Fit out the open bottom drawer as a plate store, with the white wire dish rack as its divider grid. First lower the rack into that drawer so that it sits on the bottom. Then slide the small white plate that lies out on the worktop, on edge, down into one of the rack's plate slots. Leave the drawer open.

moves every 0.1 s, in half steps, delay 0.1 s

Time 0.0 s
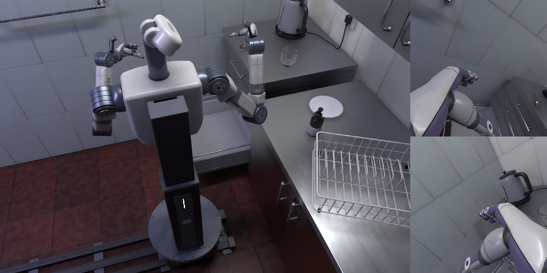C547 R536704621435532569568485571096t515488623i521606624m504606625r487607622l472604602e552769534 L406728614584541536541497409096t515512623i521394624m504394625r487393622l472396602e366773523

hold
B500500498
B500500493
B500499486
B500499479
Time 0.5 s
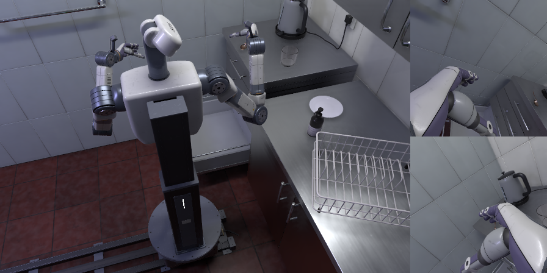C547 R537704620436532570569485570096t515488623i521606624m504606625r487607622l472604602e552769534 L408728615584541535540497408096t515512623i521394624m504394625r487393622l472396602e366773523

B500498472
B500498466
B500498460
B500497454
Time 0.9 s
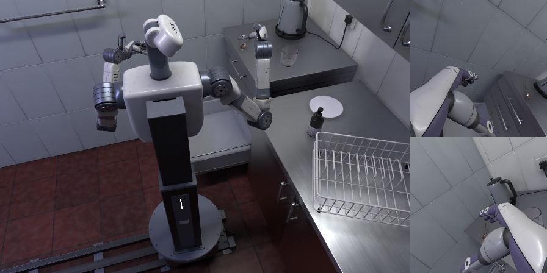C547 R550704612442532575576485564096t515488623i521606624m504606625r487607622l472604602e557769526 L421728618587541527531497405096t515512623i521394624m504394625r487393622l472396602e370773531

B501497448
B501497443
B500496438
B501495433
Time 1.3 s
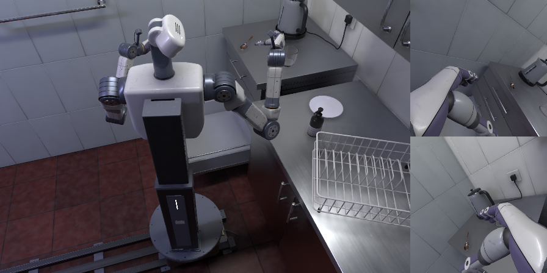C547 R571704595455532584585485551096t515488623i521606624m504606625r487607622l472604602e563769510 L444728623590541513515496401096t515512623i521394624m504394625r487393622l472396602e379772543

B502495429
B502495425
B502495423
B502495420
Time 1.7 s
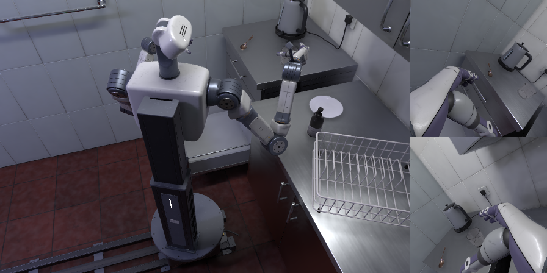C547 R597704564477532592595485528096t515488623i521606624m504606625r487607622l472604602e569769481 L481728622590541490491496401096t515512623i521394624m504394625r487393622l472396602e401772562

B503495417
B504495416
B504495415
B504495415
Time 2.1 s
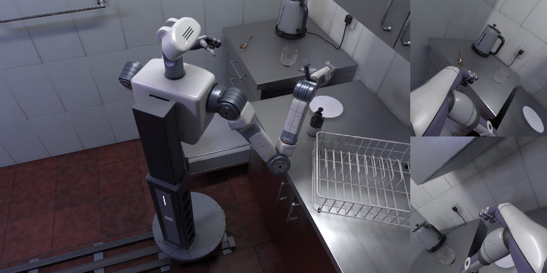C547 R615704527501532595599485503096t515488623i521606624m504606625r487607622l472604602e566769454 L518728612585541467466496406096t515512623i521394624m504394625r487393622l472396602e425772575

B504495416
B504496418
B505497419
B505497420
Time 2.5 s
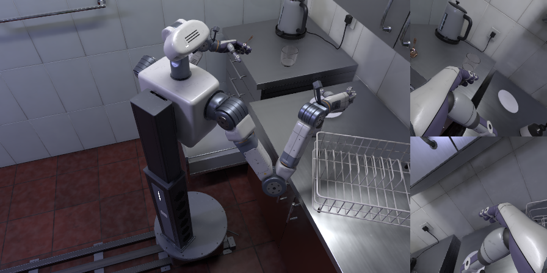C547 R623704492522532592597486482096t515488623i521606624m504606625r487607622l472604602e560769435 L546728597576541449446497416096t515512623i521394624m504394625r487393622l472396602e444772581

B505497423
B505497426
B504497430
B504498433
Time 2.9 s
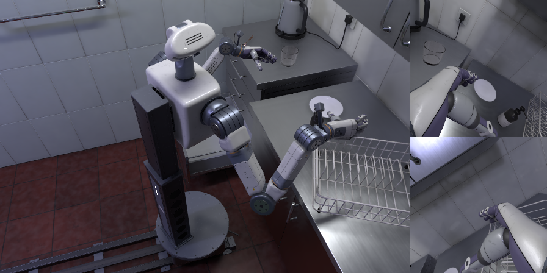C547 R622704456543532585590485460096t515488623i521606624m504606625r487607622l472604602e548769414 L572728576562541433428496431096t515512623i521394624m504394625r487393622l472396602e469772583

B504500439
B504500444
B503499449
B502499455
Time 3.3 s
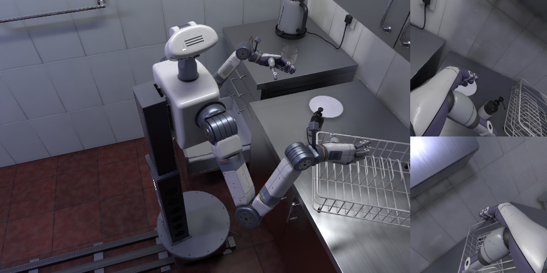C547 R615704429557532575582485444096t515488623i521606624m504606625r487607622l472604602e534769400 L588728556549541423417497445096t515512623i521394624m504394625r487393622l472396602e489772582

B502499461
B502500467
B502500474
B501500481
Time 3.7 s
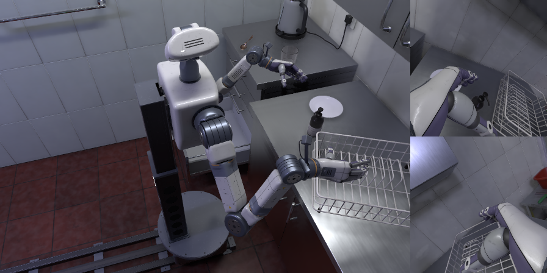C547 R609704412566532568575486435096t515488623i521606624m504606625r487607622l472604602e524769393 L596728541540542418411497455096t515512623i521394624m504394625r487393622l472396602e502772578

B501500488
B500500494
hold
hold
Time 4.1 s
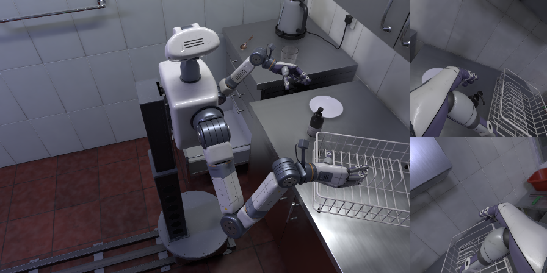C547 R607704408568532566573486433096t515488623i521606624m504606625r487607622l472604602e520769391 L598728538537541417410497458096t515512623i521394624m504394625r487393622l472396602e506773577

hold
hold
hold
hold
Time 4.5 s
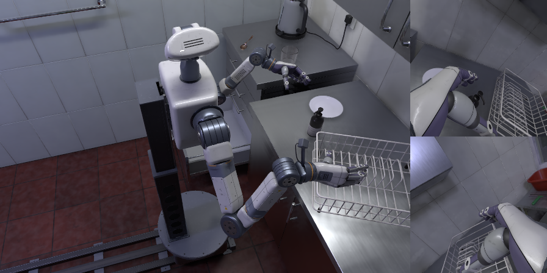C547 R607704409568532566573485433096t515488623i521606624m504606625r487607622l472604602e520769391 L597728538537541417410497457096t515512623i521394624m504394625r487393622l472396602e505773577

hold
R506506512496500508500t500503501i500497501m500496500r500497500l500498501 L498496500506500504500t500499501i500502501m500502500r500502500l500501501
R514516524490500516500t500508501i500492501m500499500r500494500l500496502 L496492498514502508500t500495502i500503501
R523522536486502524500t500512503i500494502m500497501l500496502 L494490498522502510500t500499500i500501500m500501500
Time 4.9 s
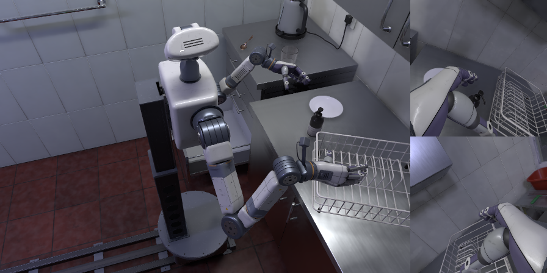C547 R607705410566536566573487433096t515489623i521604625m504604625r487605622l472603603e521768390 L597727538537544418410496457096t515511623i521395625m504395625r487394622l472396603e506772577

R527526543485502530500t500502500i500497500m500495500r500496500l500499501 L492488498526502513500
R529528547483502534500t500504500i500496500m500490500r500495500l500495503 L492486498528504513500i500499500
R529530549481502534500t500501499i500498499m500496499r500495500 L492484500528504513500
R529530549481502534500t500503500i500503499m500495500r500496500l500498501 L492486498528502515500
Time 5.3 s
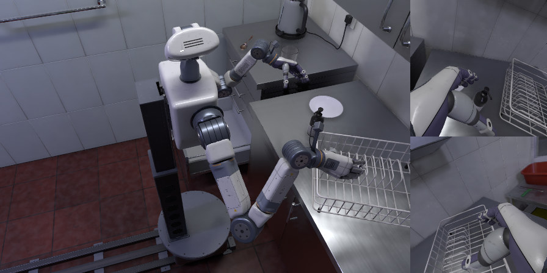C547 R613712419557557559574496433084t515497625i521594627m504597625r488598622l472599605e528757381 L595725538530562428409497459096t515511623i521396625m504395625r487395622l472397603e514764583

R531530547483502534500i500506498r500498500l500498501 L492486498530502515500
R531530545483500532500t500501500 L494486498530504513500
R529532547483500532500 L492486496528504513500e539440525
R529532549483502534500t500513501i500502500m500497500e574440520 L492488496528502515500e533432533
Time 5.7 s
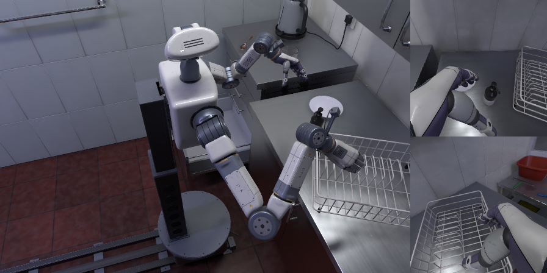C547 R619719429540577550573506432080t515499625i521595627m504595625r488596622l472596607e541740375 L593723538522579443409496460096t515511623i521396625m504395625r487395622l472397603e523754587

R531532549483502534500t501529499i500493501m500492499e575444530 L492488498528502515500e531426533
R531532549483500534500t500498500i500504498m500501500e573452541 L492486498528504513500e529424529
R531534551483500534500t500489499i500503498m500503500e569462553 L494488498528504513500e527428525
R535534551481500532500i500505498e565462557 L496492498526502513500e524430518
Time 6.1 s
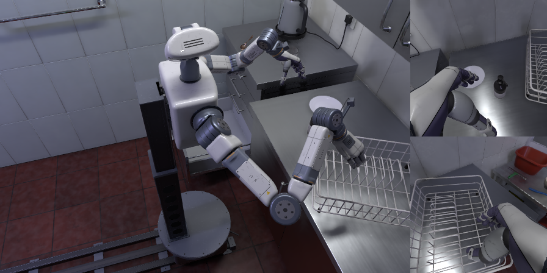C547 R625727439519590539569516430065t515512626i521594627m504591625r488595622l472595607e557729381 L591721538512591462408495460096t515511623i521396625m504395625r487395622l472397603e530738594

R539536549479496530500i500499499e561460559 L502500500524500514500e518436516
R547540545479492528500e553460559 L512514506520500510500e506452518
R555542541478486524500e547460557 L526530513512498504500e492470522
R563540529478480516500e537458547 L542552523500494496500e477498528
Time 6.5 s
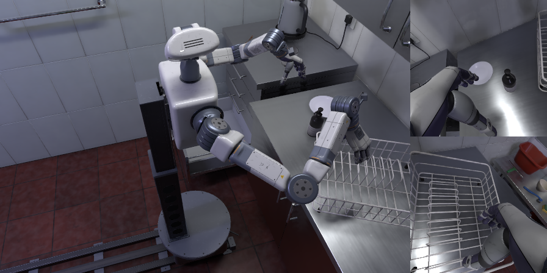C547 R633735448497597525568521429079t515500625i521595625m504594625r488595622l472595607e570720393 L592723539504597477409495460096t515511623i521396625m504395625r487395622l472397603e534725597

R568536515482474508500e525470537 L557570531490492490500e465532527
R566530503486470500500e514486522 L563582533482490484500e456556519
R560526495490468494500 L565584533476490482500e454576505
R554522487492468488500 L565584533472488481500
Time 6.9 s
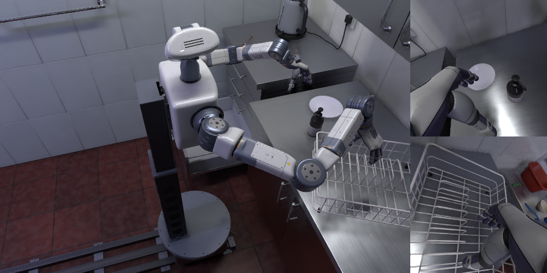C547 R647742450488599511579516441079t515500625i521594625m504594625r488595622l472595607e576714402 L605738545513594470411498454096t515511623i521396625m504395625r487395622l472397603e528729603

R552518483494468486500 L567584533472488479500
R552520483496468488500e494516494 L565584533472488477500
R552520483496468488500 L565586533472488477500
R548522485496470488500 L565586531472488479500
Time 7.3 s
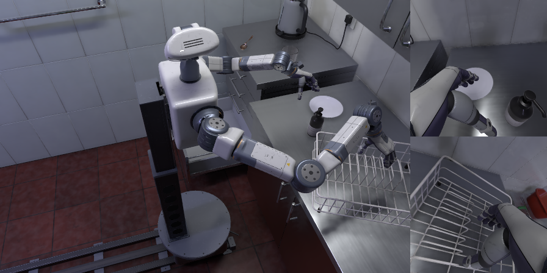C547 R658746446493600504592508461079t515500625i521594625m504594625r488595622l472595607e576715402 L619755551529583453415500448096t515511623i521396625m504395625r487395622l472397603e519744602

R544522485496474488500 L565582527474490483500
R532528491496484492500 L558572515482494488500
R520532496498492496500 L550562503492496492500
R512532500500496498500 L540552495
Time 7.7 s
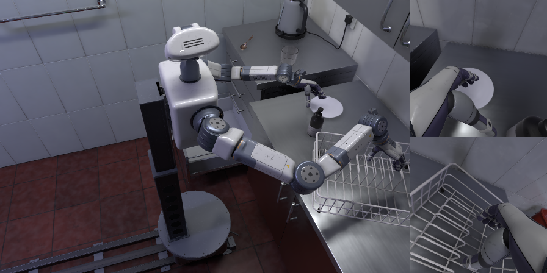C547 R667752444499600500597501476079t515500625i521595625m504594625r488595622l472595607e576717402 L633771555539572442418499443096t515511623i521396625m504395625r487395622l472397603e516753596

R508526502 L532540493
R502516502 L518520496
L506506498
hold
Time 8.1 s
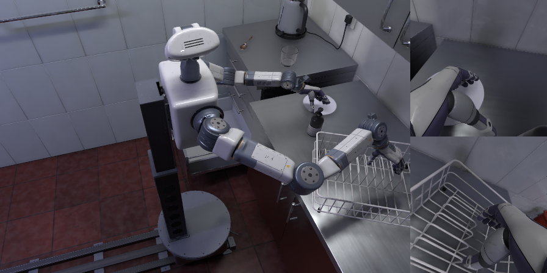C547 R668757444500600500597500477079t515500625i521594625m504594625r488595622l472595607e576719403 L638778554540571442418500443096t515511623i521396625m504395625r487395622l472397603e519755591

hold
R494514502 L484506512498494500500
R490530506 L468512525498488500500
R486538506 L457516533500486500500e454518523
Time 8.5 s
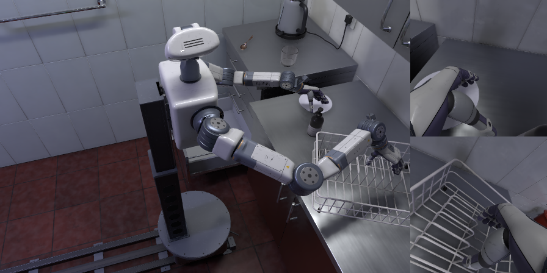C547 R667760444500600500597500477079t515500625i521594625m504594625r488595622l472595607e575721402 L635779557543571444421500439096t515511623i521396625m504395625r487395622l472397603e515757592

R488534504 L455516531500488500500
R494532502 L461520527500488500500
R498532500 L474524517500492500500
R500532500 L486528508500496500500
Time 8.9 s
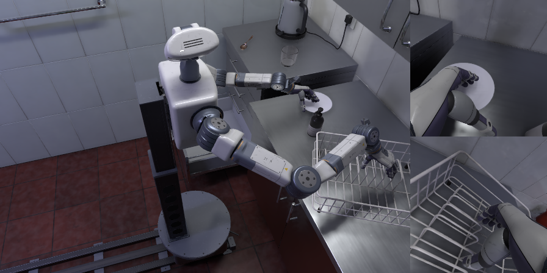C547 R665766445500600500597500477080t515500625i521594625m504594625r488595622l472595607e574724402 L627783562547571448426500433096t515511623i521396625m504395625r487395622l472397603e507761595

R502532500 L494528504
R500530500 L498528502
R500524500 L500524500
R500516500 L500518500
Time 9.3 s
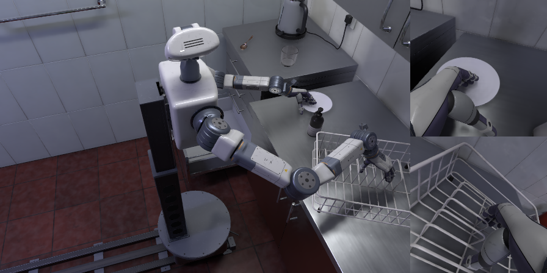C547 R665772445500600500597500477080t515500625i521595625m504595625r488595622l472595607e573726402 L627788563548570448426500432096t515511623i521396625m504395625r489394621l472397603e505762594

hold
L500512500r497502501
hold
Rt500498500 Lr496503501
hold
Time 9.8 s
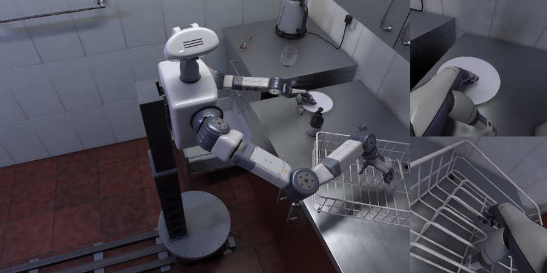C547 R665773445500600500597500477079t515500625i521595625m504595625r488595622l472595607e573727402 L627788563549570449426502433096t515511623i521396625m504395625r491393621l472397603e505763594

R502500502t500498499 Lr495504502
hold
Lr495505502
Lr494505501
Rt500497500
Lr493505501
Rt500499500i500499500m500499500r500499500l500499500 Lr493505502
Rt500504500i500495500m500495500r500495500l501496502 L486512496
Rl500497501 L464514493r493506502
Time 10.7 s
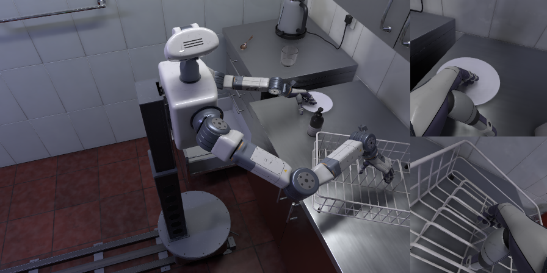C547 R665773445500600500597500477079t515500624i521595625m504595625r488595622l472595607e573727402 L627788563549570449426502433096t515511623i521396625m504395625r489394621l472397603e505763594

Rt500505500i500495500m500495500r500495500l500490502 L442514487
Rt500505500i501500500m500501500r500495500 L424514484e438514515
Rt500505500i500501500m500501500r500495500l500493501 L416516480e432512517
Rt500505500i500501500r500495500l500495500 L412516480e428510515
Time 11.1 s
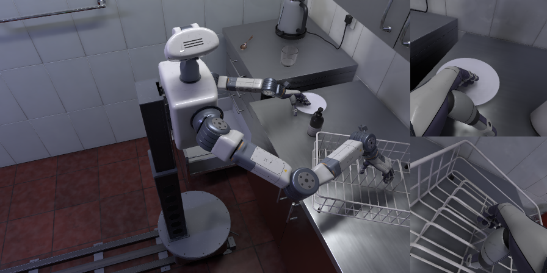C547 R666773445500600500597500477071t515505624i521591625m504591625r488589622l472585609e573727402 L616788561549570449426503432096t515511623i521396625m504395625r488395621l472397603e496766596

Rt500504500r500495500l500496500 L412516478e428508513
Rt500504500r500495500l500496500 L412516478e428504511
Rt500504500r500495500l500496500 L410516478e426502512
Rt500509500i500494501m500497500r500504500l500509500 L412516480e426500510
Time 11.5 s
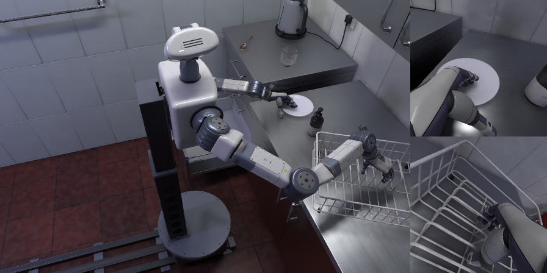C547 R665773445500600500597500477068t515510624i521593625m504593625r488582622l472580609e573727402 L595788556550570449426503432096t515511623i521396625m504395625r488395622l472397603e477768600

Rt501526496i500484500m500492499 L412516480496500506500r494506501e428496507
Rt503542489i500475499m500487499 L412516478e428492507
Rt504544487i499474499m500487499 L412516478e426488506
Rt504545486i499472498m500485499r500498500l500498500 L412514478r494506502e424484504
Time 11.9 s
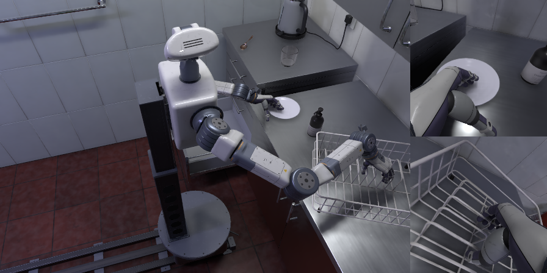C547 R665773445500600500597500477063t515513624i521591625m504591625r488587622l472589609e573727402 L577788552550571450427504432096t515511623i521396625m504395625r488395621l472397603e461766601

Rm500484498l500497500 L416514480e426482502
L418514480e428478501
L428516481e438478501
L444516485
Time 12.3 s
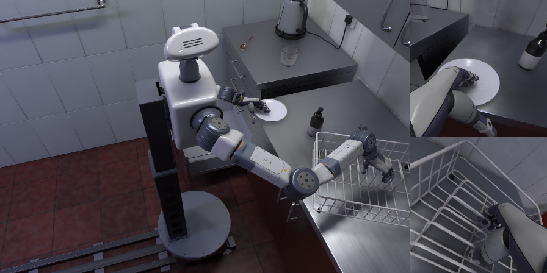C547 R665773445499600500597501477063t515513625i521591625m504591625r488585622l472586609e573727402 L559788548550571450427504432096t515511623i521396625m504395625r488395622l472397603e446762601

L462510491
L476502494
L488492496
L494480498r496504501
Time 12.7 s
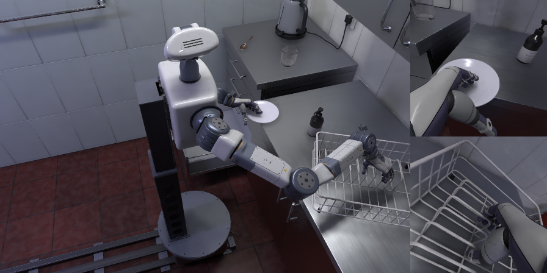C547 R665773445499600500597501477063t515513625i521591625m504591625r488585622l472586609e573727402 L552787547549571450427503432096t515511623i521396625m504395625r486397622l472397603e441760601

L500478500r497502500
L502486500r503497499
Lr504495499
hold
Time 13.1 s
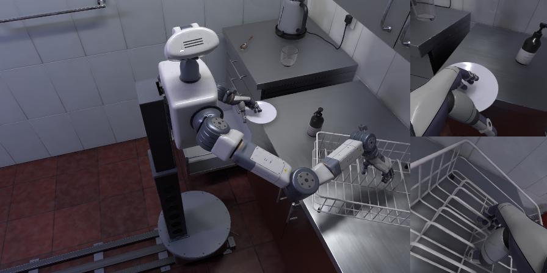C547 R665773445499600500597501477063t515513625i521591625m504591625r488585622l472586609e573727402 L551783547548571448426500432096t515511623i521396625m504395625r483400623l471397603e442759602

Lr502497499
hold
hold
L502502500
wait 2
Lt500497501i500501500m500501500r500502500l500499500
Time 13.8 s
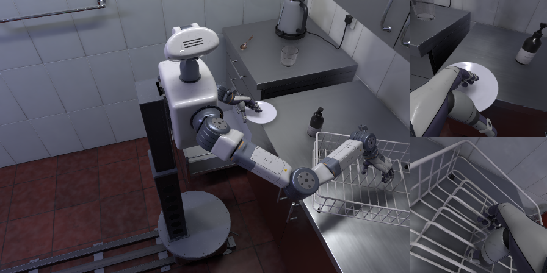C547 R665773445499600500597501477063t515513625i521591625m504591625r488585622l472586609e573727402 L551784547548571448426500432096t515511623i521396625m504395625r487395621l472397603e442759602

L498502500508502496500t500486501i500513501m500512500r500513500l501507504
L496506500516502490500i500514500
L492510500522504484500i500512500m500512500r500512500l500510505
L492510500528506481500i500510500m500512500r500513500l500511503e470502481
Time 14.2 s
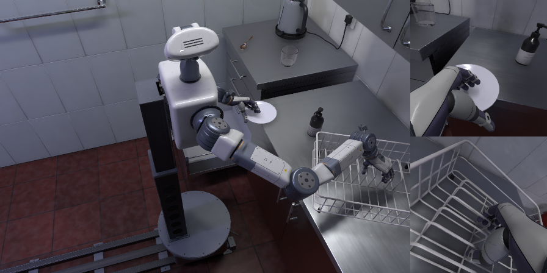C547 R665773445499600500597501477063t515513625i521591625m504591625r488585622l472586609e573727402 L551784547551572453426509433076t515498627i521409625m504406625r487406621l473404607e441760601

L490510500532506481500t500498498i500512500m500512500r500513500l500511502e470502479
L490512500532504479500t500491500i500512500m500512500r500512500l500513501e467502475
L490514500530504479500t500488500i500504500m500510500r500505500l500505500e463502471
L490512500532506479500t500489500i500504500m500505500r500504500l500504500
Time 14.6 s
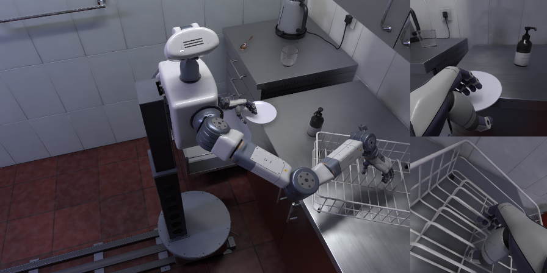C547 R665773445499600500597501477063t515513625i521591625m504591625r488585622l472586609e573727402 L549787548560573467427534441056t515492625i521422625m504420625r487421621l472419609e434760597

L490512502532506479500t500499500i500503500m500501500l500502500
L492512504532506479500t501485498i500512498m500505499
L494512506532506479500t500496500i500502500m500502500
L494512510532506479500t501481497i500508499m500506499l500501500
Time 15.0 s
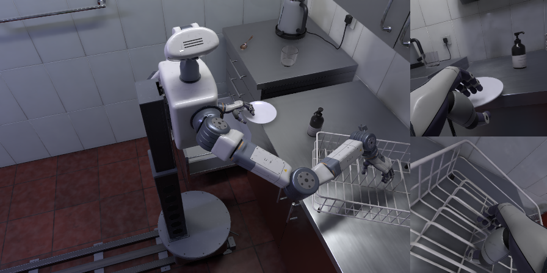C547 R665773445499600500597501477063t515513625i521591625m504591625r488585622l472586609e573727402 L547789549570569481431558455038t515480624i521429625m504425625r487423621l472421609e426760590

L496510514530506479500t499504501i500495501m500499501e492496496
L500510518530506479500m500498500e506496514
L504510522532506479500e515494526
L507508526532504479500m500499500
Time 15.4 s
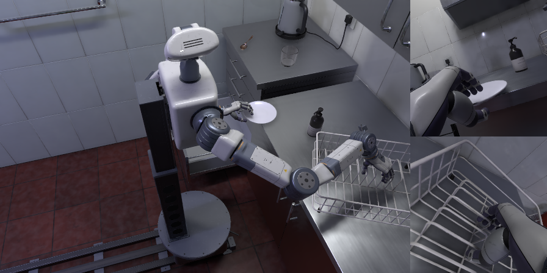C547 R665773445499600500597501477063t515513625i521591625m504591625r488585622l472586609e573727402 L547791553580560492440576473039t515479625i521426625m504425625r487423621l472422609e424760588

L507508526532504481500
L504508524530506481500
L504506520524504486500
L504504514516504490500
